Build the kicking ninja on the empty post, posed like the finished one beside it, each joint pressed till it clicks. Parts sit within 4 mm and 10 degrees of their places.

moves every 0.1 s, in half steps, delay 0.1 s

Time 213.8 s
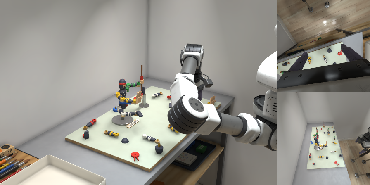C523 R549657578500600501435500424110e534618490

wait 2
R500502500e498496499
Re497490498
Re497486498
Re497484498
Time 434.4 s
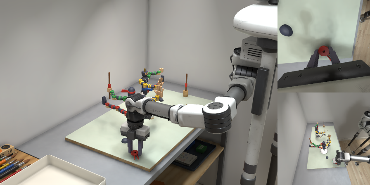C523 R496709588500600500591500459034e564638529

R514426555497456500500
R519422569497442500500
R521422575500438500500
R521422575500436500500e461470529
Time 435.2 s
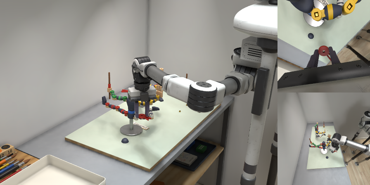C523 R503676617500600498592500538034e548621542

R511444590500432500500
R510450594500432500500
R506456599500434500500
R507462602500434500500
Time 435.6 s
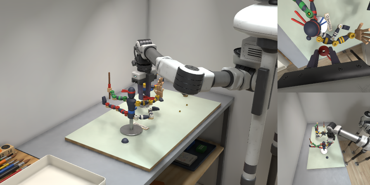C523 R506664637501600499563500577034e538611556

R508468603500432500500
R508474603500432503500
R507480605500434503500
R507484608500434500500
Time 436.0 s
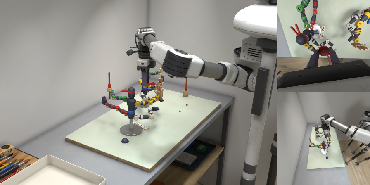C523 R508658659501600499519501598034e530602575

R507488608500432500500
R509490609500432503500e476500597
R509490609500434503500e476514599
R510494607499434502500e487504602
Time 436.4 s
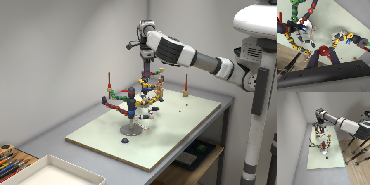C523 R510655686501600500464500593034e525601597

R510496607499434502500e498492603
R510496604500436503500e505492604
R507500592500444503500
R504504575500454503500
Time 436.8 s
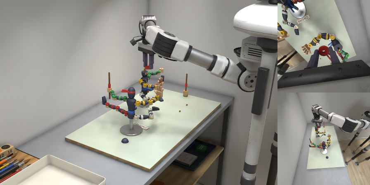C523 R512654705501600500430501571034e526600618

R504504552500468500500
R502502531500480500500
R500500513
hold
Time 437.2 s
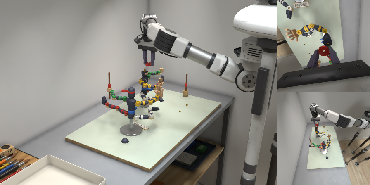C523 R513655715501600499416501554034e527600627

R500500500
hold
hold
R491506498500498500500
R482512497
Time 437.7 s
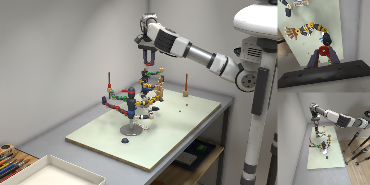C523 R512655715500600499416501554034e527600627

R475514497501498498500
R478514496
R485512496502498501500
R493510500
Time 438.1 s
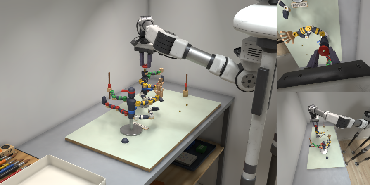C523 R508658715501600500415500553034e527602626

R497510500
R500514500
R500518500
R500518500
